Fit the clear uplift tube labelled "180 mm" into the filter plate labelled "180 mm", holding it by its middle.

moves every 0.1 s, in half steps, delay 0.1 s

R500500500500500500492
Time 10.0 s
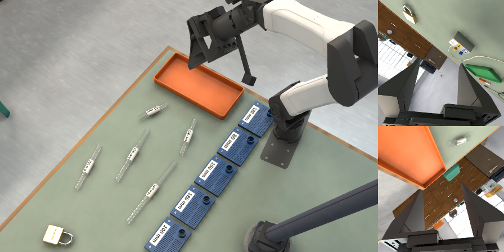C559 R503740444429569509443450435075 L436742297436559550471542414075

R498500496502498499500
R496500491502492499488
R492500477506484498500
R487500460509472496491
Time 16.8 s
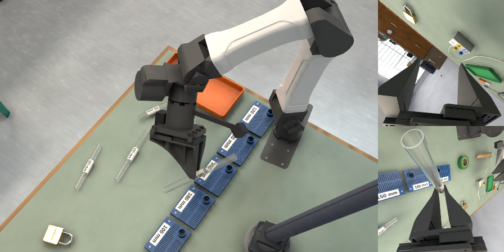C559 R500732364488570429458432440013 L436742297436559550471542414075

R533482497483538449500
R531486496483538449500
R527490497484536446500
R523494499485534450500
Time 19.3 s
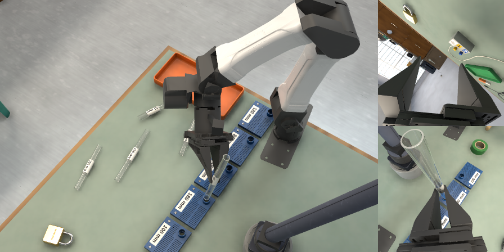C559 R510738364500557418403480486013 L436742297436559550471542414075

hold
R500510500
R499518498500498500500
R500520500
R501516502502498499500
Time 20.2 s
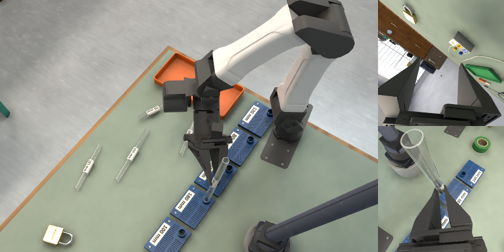C559 R510741364502557418403480484013 L436742297436559550471542414075

R527514502504502474500
R520516502505506470500
R516516502505508465500
R513516501507508465500
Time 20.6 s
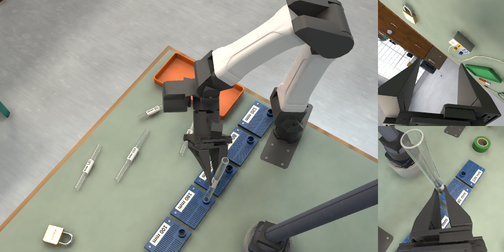C559 R510742364502557418403482485013 L436742297436559550471542414075

R507520501508510464500
R500524504510512467500
R496526506511510474500
R496526506514506481500
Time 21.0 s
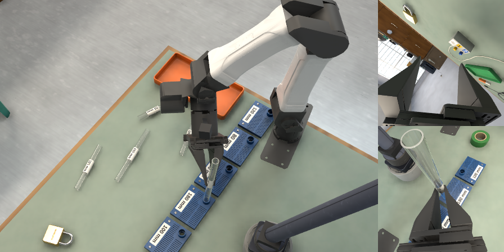C559 R508742364503557418401494492013 L436742297436559550471542414075

R501524506
R501524508511502491500
hold
hold
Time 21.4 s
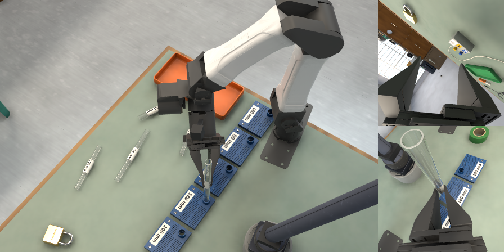C559 R506742364504557418400500495013 L436742297436559550471542414075

R507536510517500495500
R507546517523502492500
R510558519527500491500
R516568522531500491500
R517576525537500489500
R520586533541500489500
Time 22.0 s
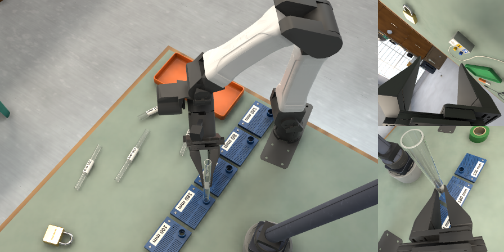C559 R506743364505558419400500495013 L436742297436559550471542414075

R524596536547498487500
R529604538550498485500
R528604540
hold
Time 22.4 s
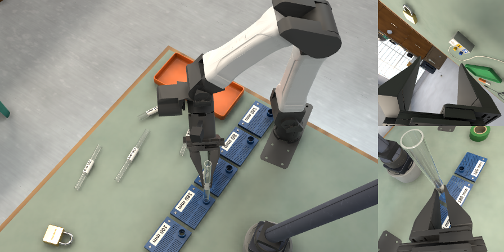C559 R506745364505559419400500494013 L436742297436559550471542414075

R530596539550498485500
hold
hold
R519570529537500491500
R510544519525500493500
R504518509512500497500
R496496500501500502500
R494484496495500504500
R491476495492500506500
R491476495
hold
hold
R495488498496500502500
R500498500500500500528
R502500499
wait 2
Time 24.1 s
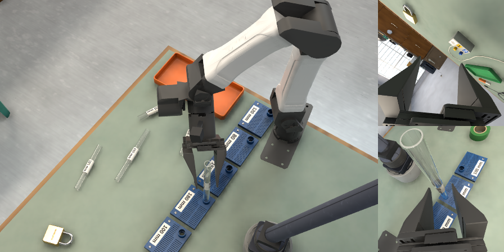C559 R506744364504558418400500495041 L436742297436559550471542414075

R502498499499500498534
R502494504
R500490511
R498482525
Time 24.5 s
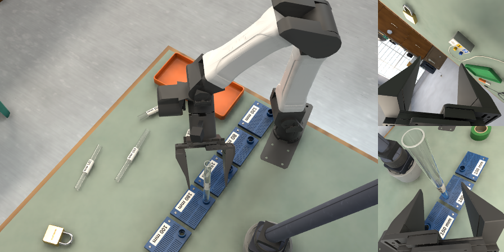C559 R507744364505558418400501495075 L436742297436559550471542414075

R492472538499502503500
R491464551499504503500
R492458558502506504500
R493458555
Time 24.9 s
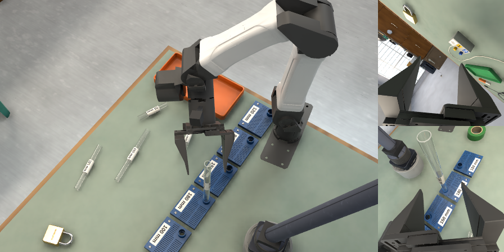C559 R506739372503557418400500496075 L436742297436559550471542414075

R496460547
R497470534
R498480525
hold
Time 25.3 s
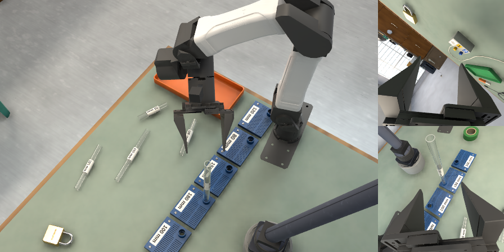C559 R505732379501558419400499497075 L436742297436559550471542414075

R499496507502502499500
hold
hold
hold
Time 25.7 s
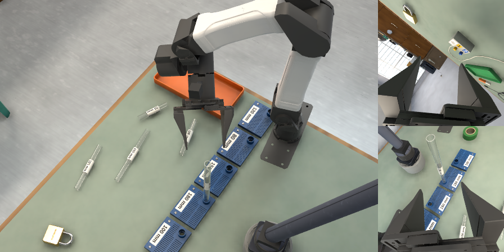C559 R505731381501558419400500498075 L436742297436559550471542414075

hold
hold
hold
hold
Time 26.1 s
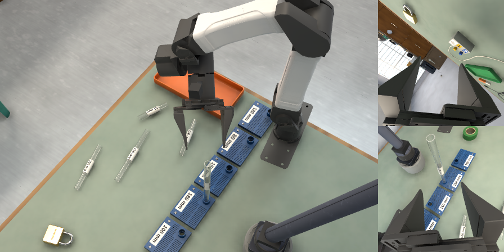C559 R505731381501558419400499498075 L436742297436559550471542414075

hold
hold
hold
hold
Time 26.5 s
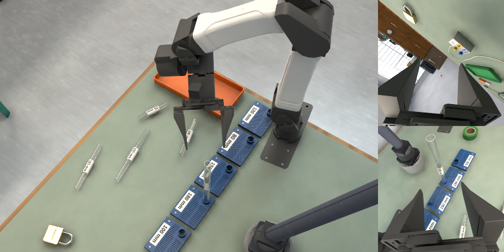C559 R505731381501558419400499498075 L436742297436559550471542414075

done
